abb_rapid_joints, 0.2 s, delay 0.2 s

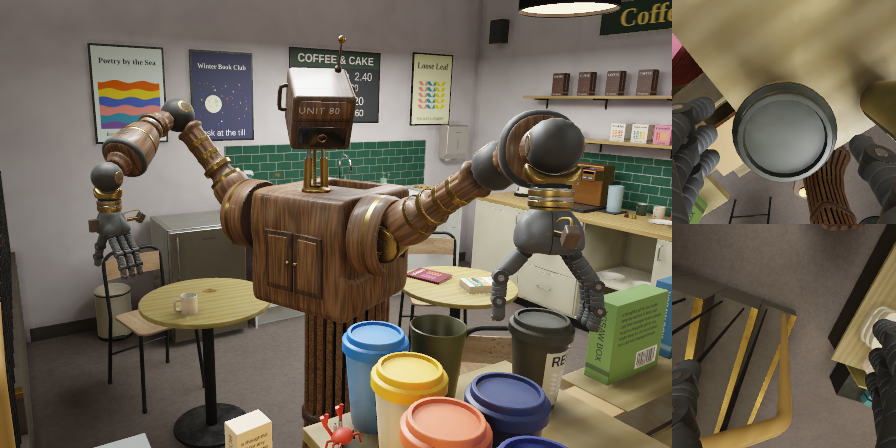R joints -7 143 119 -43 61 109, 435 -370 1299, 0 0 -100, 0 100 0, 126, tips 0 -75 145, 23 74 147, 0 74 147, -23 74 147. L joints -12 127 57 -52 89 -90, 471 705 1440, 14 7 -99, 44 -90 0, 103, tips 0 61 145, 23 -60 147, 0 -60 147, -23 -60 147. Torso joints 885. Camera 1221 856 1726, -81 -54 -22, -56 83 1
T_ROB_R: MoveAbsJ [-7.0,143.2,118.6,-42.8,60.9,109.1], vmax, fine, tool0;
T_ROB_R: g_MoveTo 126.1;
T_ROB_R: Set_thumb [0.0,-75.3,145.1];
T_ROB_R: Set_index [23.0,73.6,146.7];
T_ROB_R: Set_middle [0.0,73.6,146.7];
T_ROB_R: Set_ring [-23.0,73.6,146.8];
T_ROB_L: MoveAbsJ [-12.5,127.4,57.2,-51.6,89.3,-89.8], vmax, fine, tool0;
T_ROB_L: g_MoveTo 102.9;
T_ROB_L: Set_thumb [0.0,61.0,144.9];
T_ROB_L: Set_index [23.0,-59.6,146.9];
T_ROB_L: Set_middle [0.0,-59.6,146.9];
T_ROB_L: Set_ring [-23.0,-59.6,146.9];
Set_torso [885.3];

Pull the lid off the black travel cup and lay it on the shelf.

T_ROB_R: MoveAbsJ [-7.0,143.3,118.6,-42.8,60.8,109.1], vmax, fine, tool0;
T_ROB_L: MoveAbsJ [-12.1,126.7,58.1,-52.3,88.7,-89.3], vmax, fine, tool0;
T_ROB_L: g_MoveTo 102.8;
T_ROB_L: Set_thumb [0.0,61.1,144.8];
